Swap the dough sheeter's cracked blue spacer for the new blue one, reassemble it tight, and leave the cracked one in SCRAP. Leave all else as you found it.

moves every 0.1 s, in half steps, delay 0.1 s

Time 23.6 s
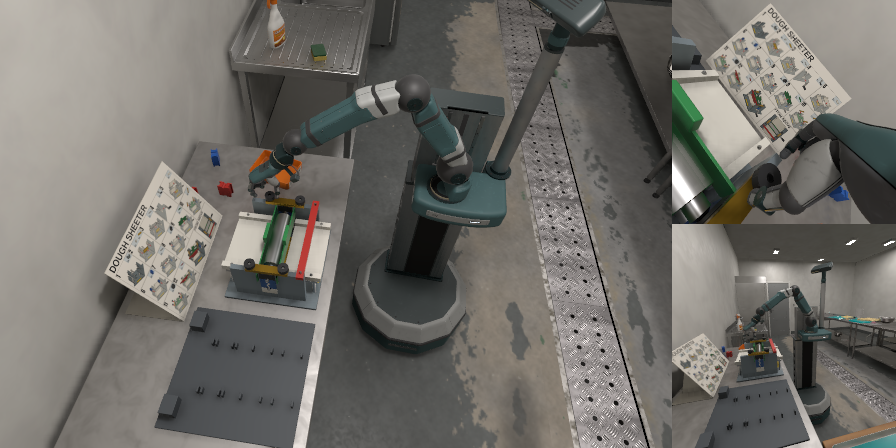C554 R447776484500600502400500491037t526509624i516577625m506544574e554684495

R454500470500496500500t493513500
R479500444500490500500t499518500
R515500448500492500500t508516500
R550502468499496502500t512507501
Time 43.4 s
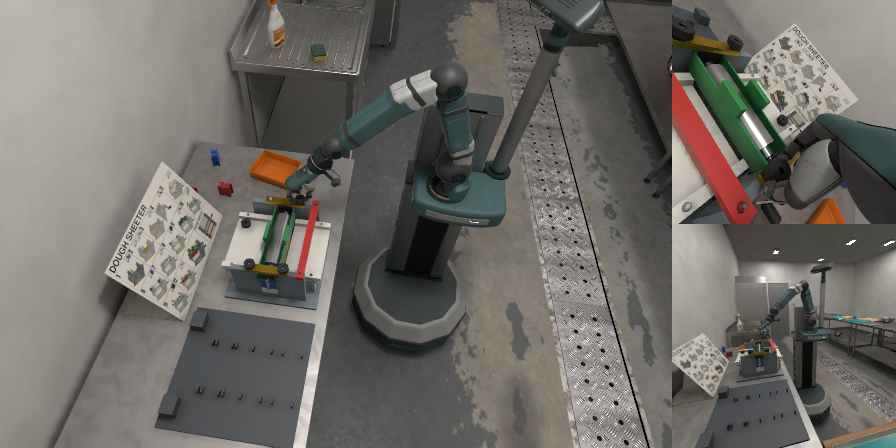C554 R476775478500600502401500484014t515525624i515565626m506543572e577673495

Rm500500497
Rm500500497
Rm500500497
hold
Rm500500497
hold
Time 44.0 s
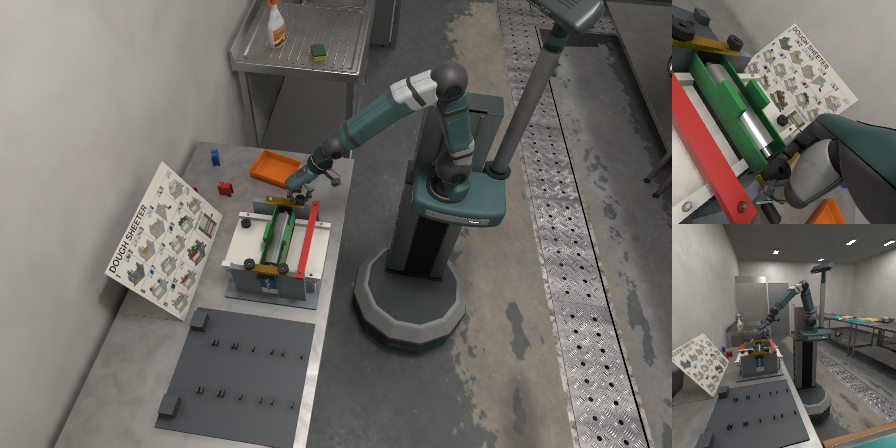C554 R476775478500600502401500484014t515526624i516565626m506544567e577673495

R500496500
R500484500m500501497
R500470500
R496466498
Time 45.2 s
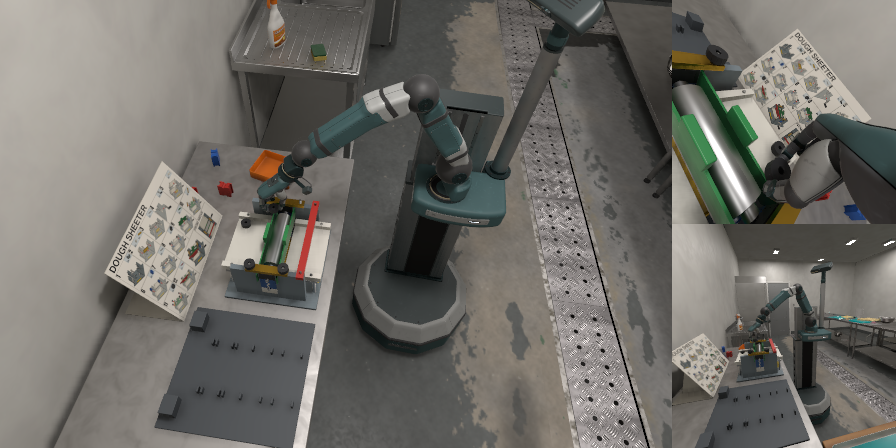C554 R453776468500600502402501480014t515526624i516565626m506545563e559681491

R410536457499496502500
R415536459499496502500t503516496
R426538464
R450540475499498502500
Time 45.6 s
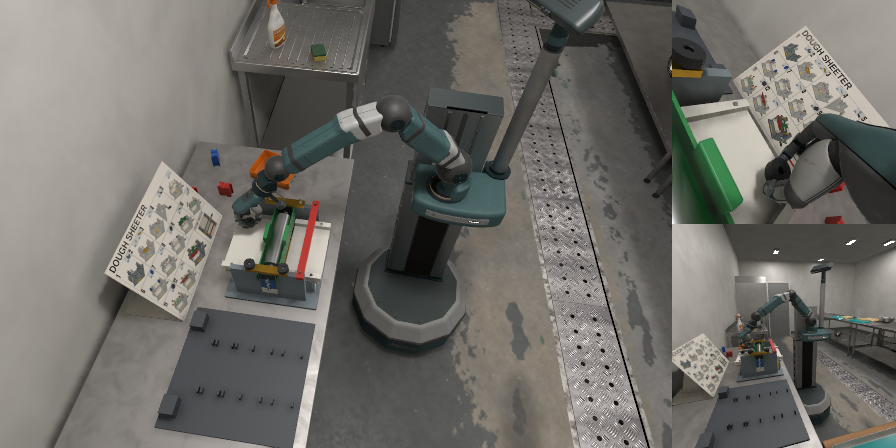C554 R435784459501600502403501477014t516526624i516564626m506545563e543694486

R473538488
R491524496
hold
hold
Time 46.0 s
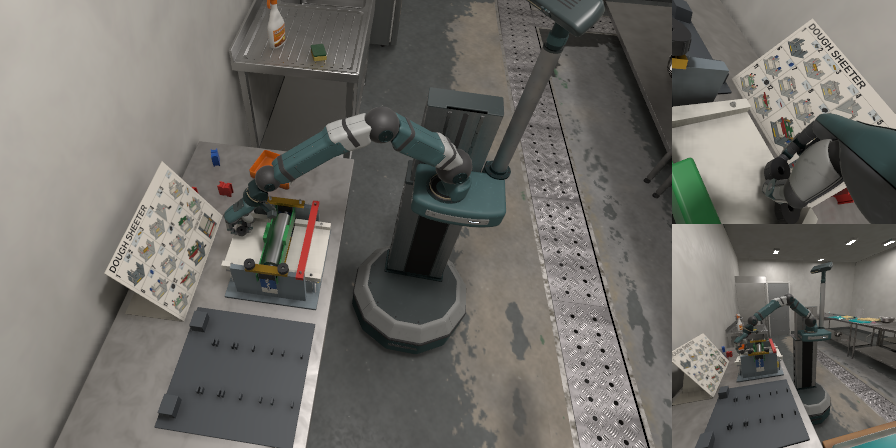C554 R430791457500600502403501476014t517525624i516564626m506545563e535702484

hold
R499510502
R498520505
R498524505
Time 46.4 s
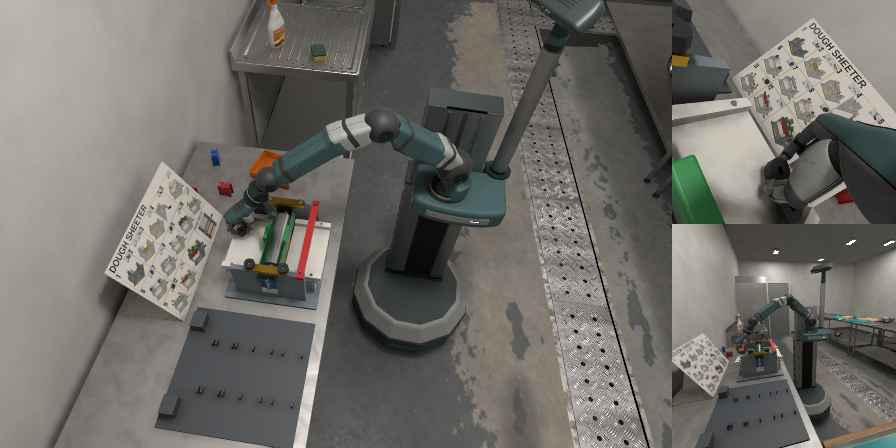C554 R430792457500600502403501476014t517525624i516564626m506545563e535702484

R499518502
R502510501
hold
hold
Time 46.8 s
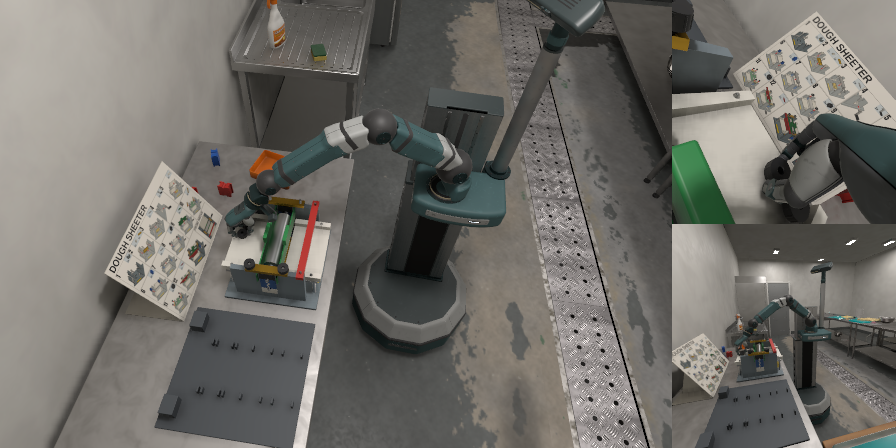C554 R430795458500600502403500476014t517525624i516564626m506545563e534703484

Rt501512497i501488496
Rt500504499i500496499
Rt500499500i500501500
Rt500497500i500503500
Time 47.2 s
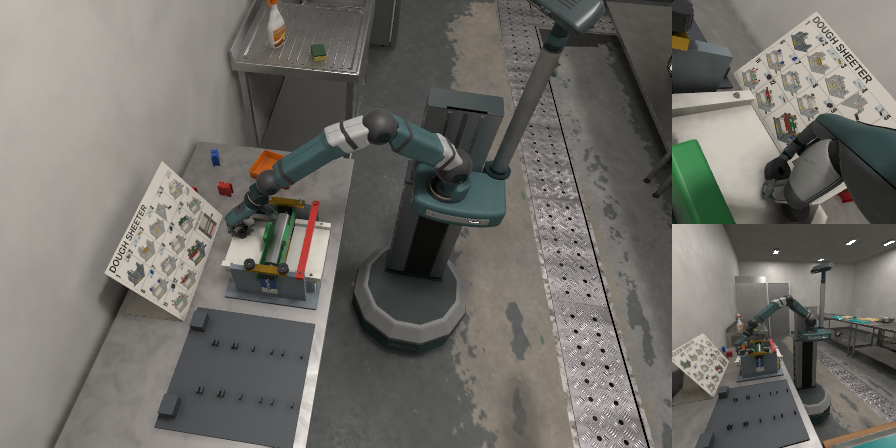C554 R429795458500600502403500476015t517525624i516565626m506545563e534703484

Rt500495500i500505500
Rt499488500i500514500m500499505
Rt499491500i500511500m500498507
Rt499496500m500499509
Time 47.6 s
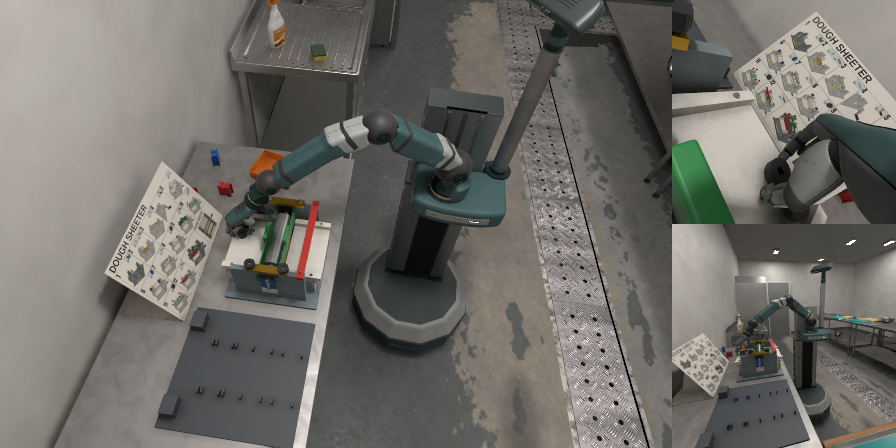C554 R429795458500600502403500476027t516517625i516574626m506544565e534703484

Ri500501499
Rm500501504
R502498496
R506488483500498500500m500500502
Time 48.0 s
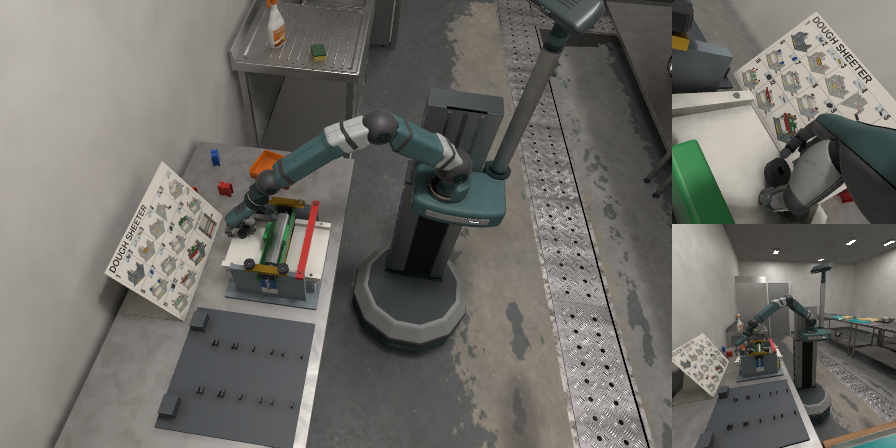C554 R429795458500600502403500476031t515515624i516578625m506543573e534703484

R513474466500494500500
R520458447500490500500
R524446434500488500500
R525440426500488500500
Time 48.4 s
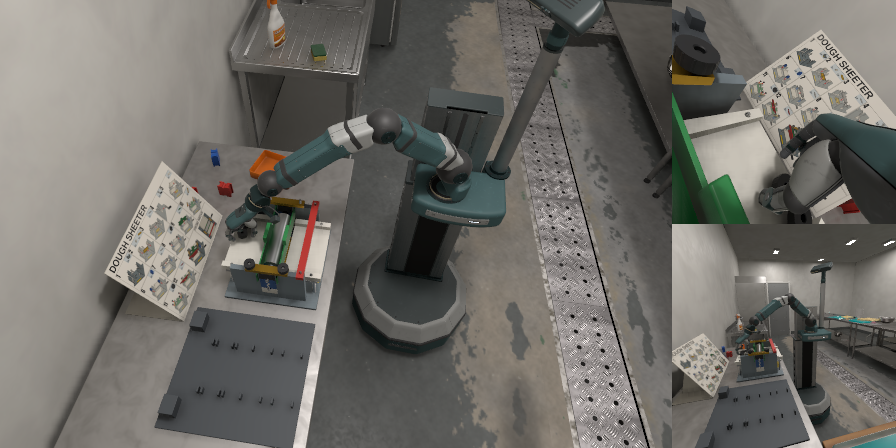C554 R432789449500600502404500471030t515516625i516578625m506543574e537701482

R527440422500488500500
R529440423500488500500
R529440423500488500500
R529440421500488500500
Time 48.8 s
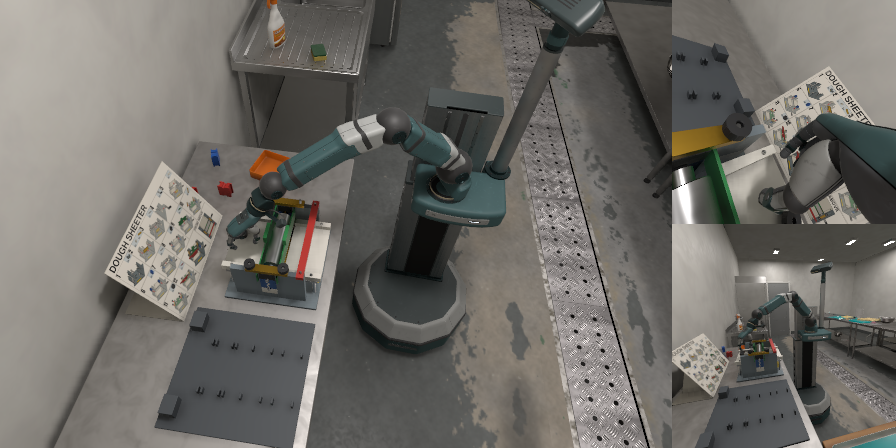C554 R438776434499600502407500463030t515516625i516578625m506543574e542697477

R527442422500488500500
R524450434500490500500
R520462447500492500500
R512484464500494500500
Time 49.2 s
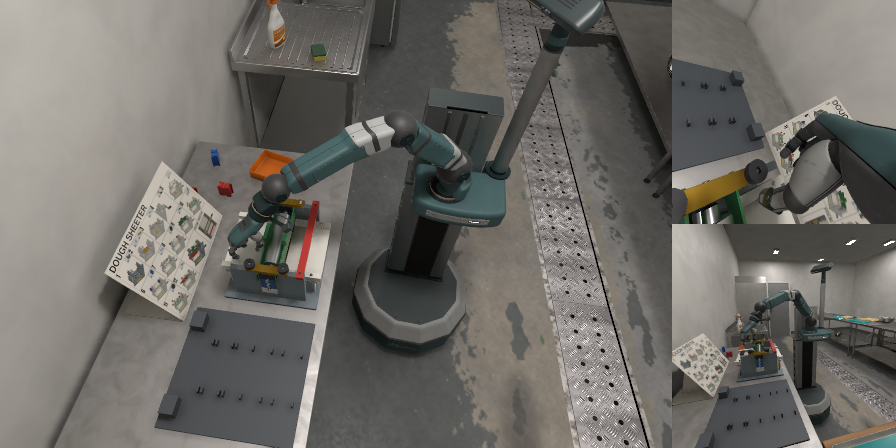C554 R443765419499600501411500455030t515516625i516578625m506543574e546695473

R507506479
R502524490
R502532496
R503524499500500500500
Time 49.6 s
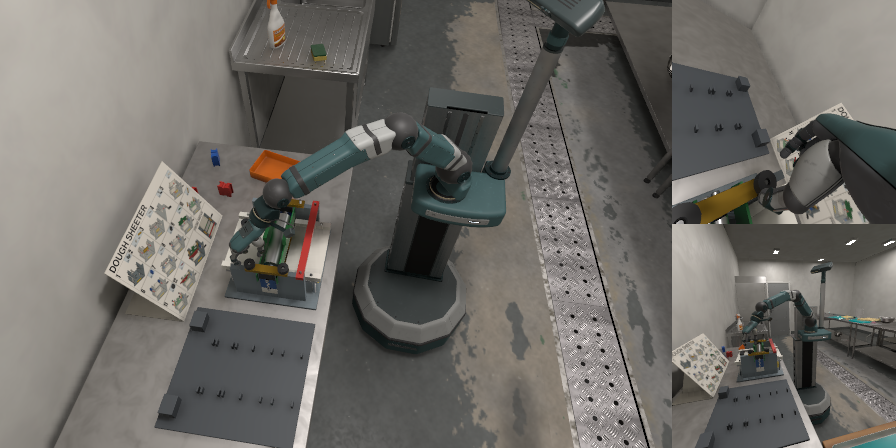C554 R444766416500600501412500453030t515516624i516578625m506543574e546696471

hold
R500500500
hold
R500502500
R500516500
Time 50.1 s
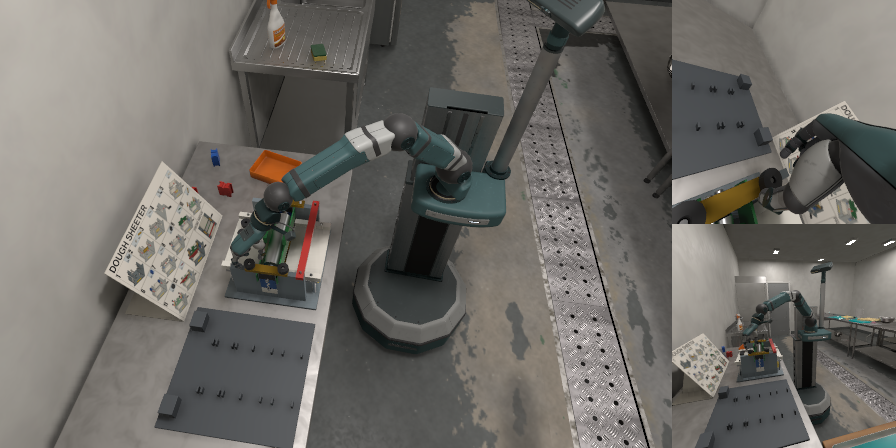C554 R444769415499600501412500453030t515516625i516578625m506543574e545696471

R498532499
R498540499
R496536500
R483520494
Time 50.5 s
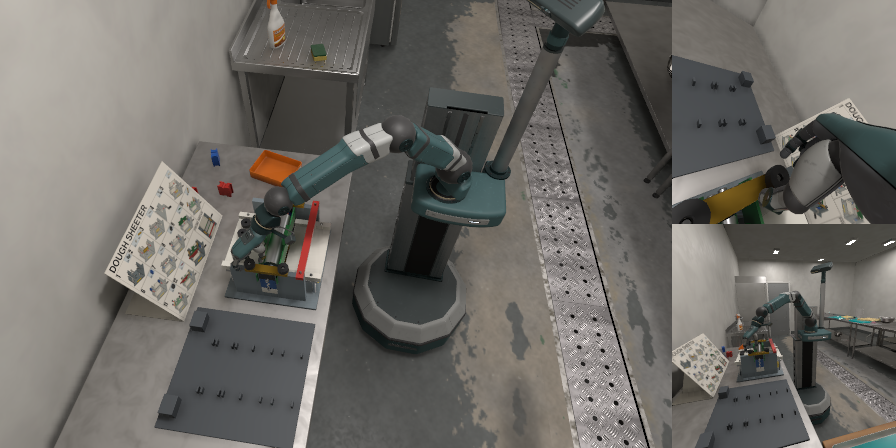C554 R444774415500600501412500453030t515516625i516578625m506543574e544698470

R467508490
R463504505500502500500
R470500523500506500500
R480500524t496507499
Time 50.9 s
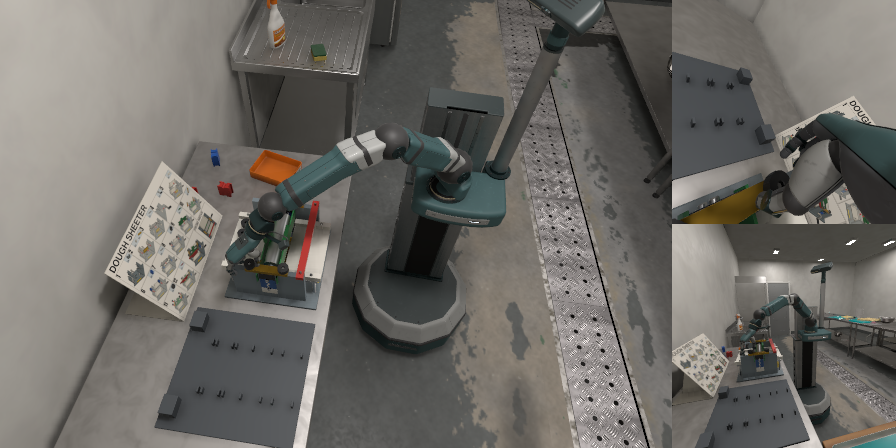C554 R440777414500600502412501453035t516511625i516578625m506543574e540703469

R487500514t493510499
Rt494513499
Rt497512499
Rt499512499
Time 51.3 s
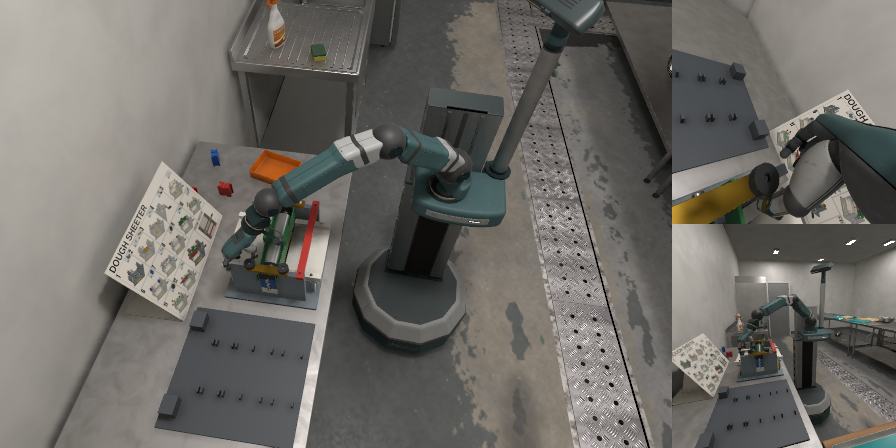C554 R437777418500600502410501456036t514510624i516578625m506543574e539703470

Rt501511499
R492498503499502502500t503510499
R485498509t504508500
R473498496t505507500
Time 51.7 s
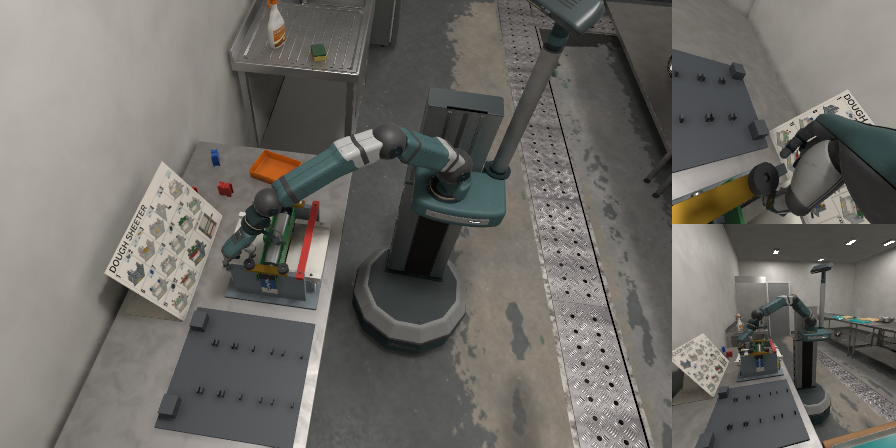C554 R437777418500600502410501456030t511516624i516578625m506543574e539703470

R464498473500498500500
R481500454500496500500t504501500
R509502447500492500500t503498500
R537498466t502495501
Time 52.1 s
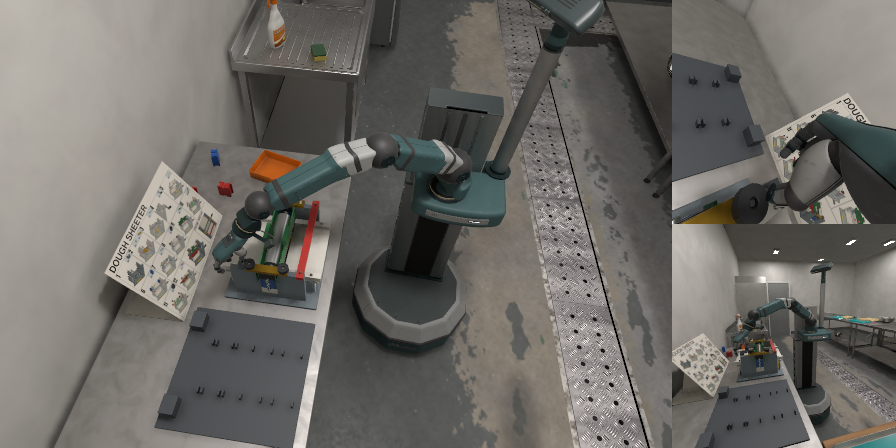C554 R431777414499600501411500455022t515524624i516578625m506543574e535711467

R554498492500496500500t502492501
R546498525500500500500t501491501
R525500551500504500500t499489501
R493500554500508500500t496490501
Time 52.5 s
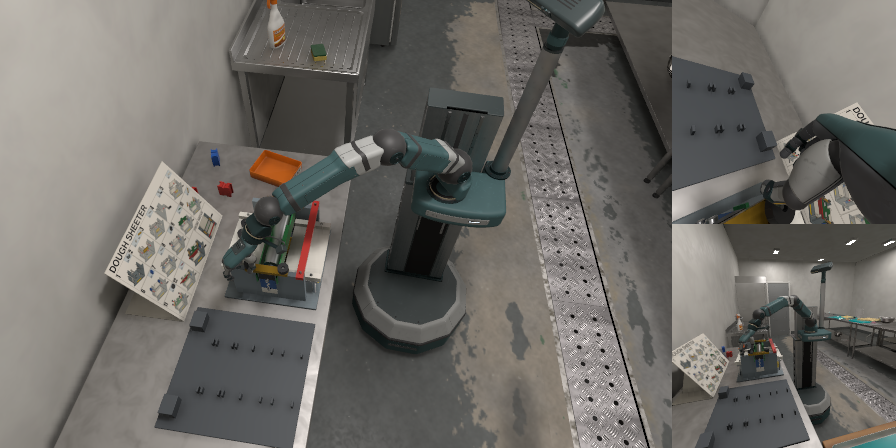C554 R439776411499600501412500452024t520522624i516578625m506543574e540704467

R463502542500508500500t492493500
R448502512t491499500
R451500478500500500500t493504499
R477500454500496500500t496507500
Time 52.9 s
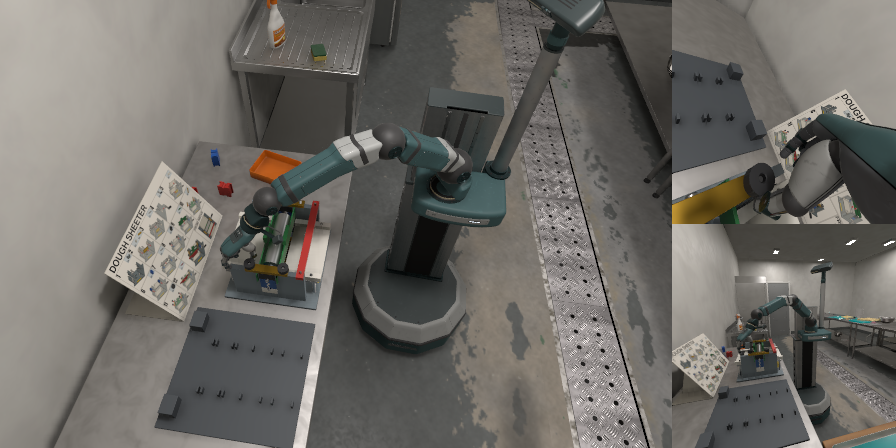C554 R434776419499600501410500456039t515507625i516578625m506543574e537705470

R509500447500492500500t501509500
R538498465500492500500t507508500
R556500488t512502501
R551504523t512493502
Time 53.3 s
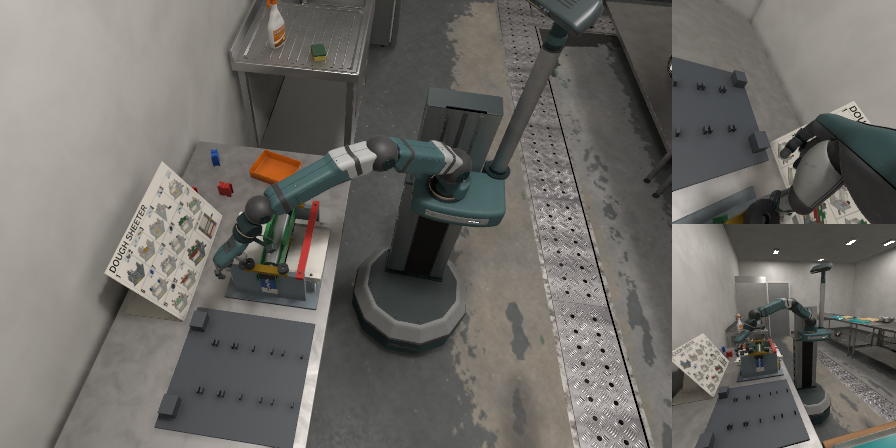C554 R432776410500600502412500453025t504520623i516578625m506543574e536710466

R528504554500506500500t508486502
R488502560500510500500t503487501
R459502545500510500500t496489501
R448502513t494496500
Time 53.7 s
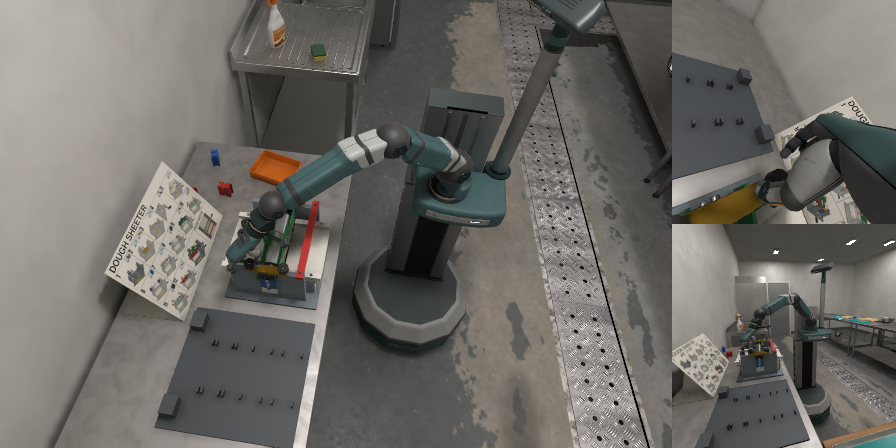C554 R440776415500600502411500453027t524519624i516578625m506543574e541702469

R449500481499500502500t493504500
R474500455499496502500t494511500
R506500443499492502500t500514500
R538500460500492500500t508514501
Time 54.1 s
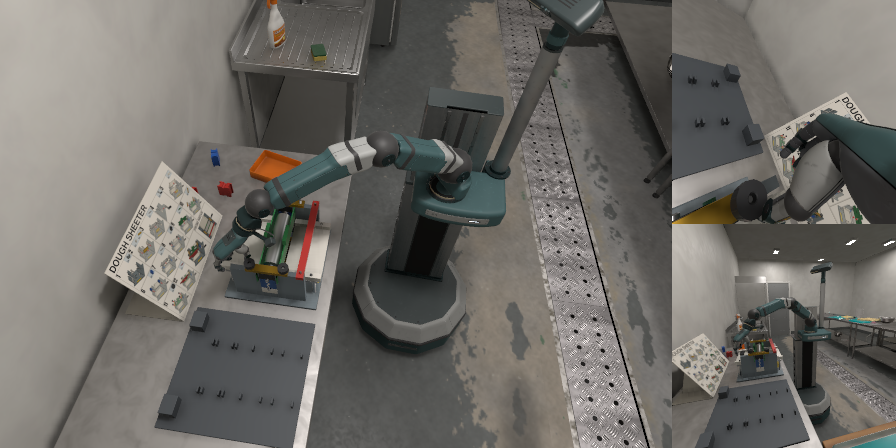C554 R431776415500600501411500455040t507506623i516578625m506543574e535710468

R557502486500496500500t514507502
R550506525500502500500t513496502
R525504555498506499500t508490502
R488502560500510500500t503490501
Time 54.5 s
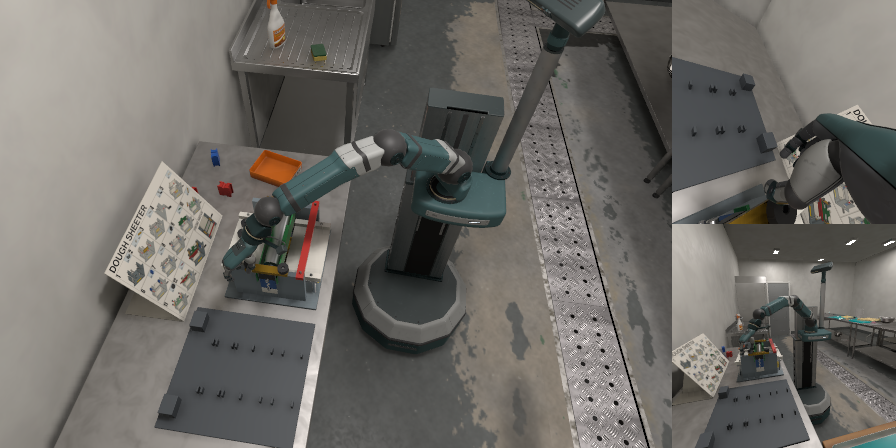C554 R439776409499600502413500451019t515527623i516578625m506543574e540704467

R459502547500510500500t497490501
R446502517t494495500
R446502484500500500500t493505500
R472500456499496502500t492514500
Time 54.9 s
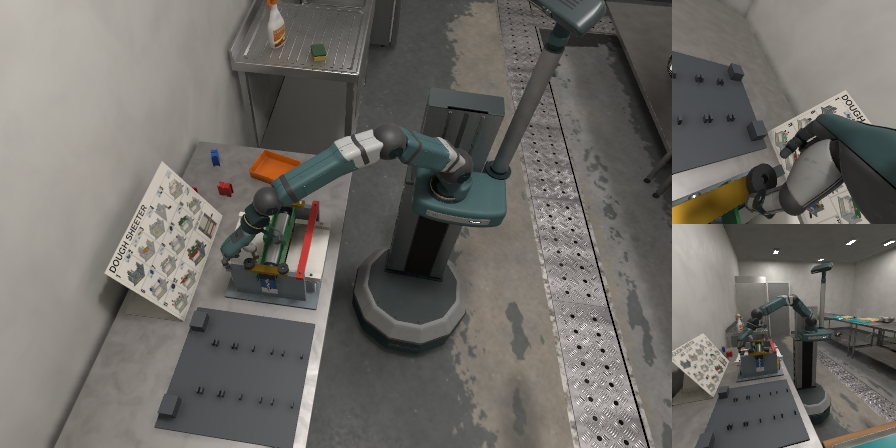C554 R436776418500600501410500456041t525505625i516578625m506543574e538705470

R505500441499492502500t498518500
R537500457499492502500t505516500
R555500485t514510501
R550502525498502499500t512500501
